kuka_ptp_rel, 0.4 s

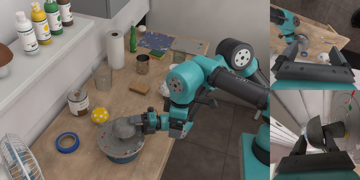R joints -30 44 112 14 -60 65, 687 46 180, 95 32 0, 0 0 -100, 55. L joints -29 11 92 -17 86 31, 498 182 402, 0 0 -100, 0 100 0, 94. Camera 495 768 1070, 18 -72 -68, -97 -24 0

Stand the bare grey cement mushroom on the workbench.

R: PTP_REL {A1 0.10, A2 0.31, A3 -0.80, A4 -0.04, A5 0.48, A6 -0.09}
R: GRIP(49.2)
